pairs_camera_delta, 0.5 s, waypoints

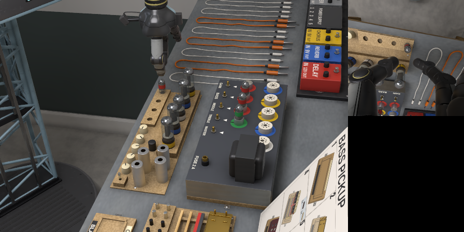R -33 -149 1493, 7 80 59, 13 -60 79, 30, tips 0 -27 176, 30 125 157, 0 25 178, -30 125 157. Camera 867, -7 -80 -59

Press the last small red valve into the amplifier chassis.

position x=-6 y=+16 z=+18 rotation rx=+0.0 ry=+0.4 rz=+1.0 thumb thumb_x=+0 thumb_y=+0 thumb_z=+0 index index_x=+0 index_y=+0 index_z=+0 middle middle_x=+0 middle_y=-1 middle_z=+0 ring ring_x=+0 ring_y=-1 ring_z=+0
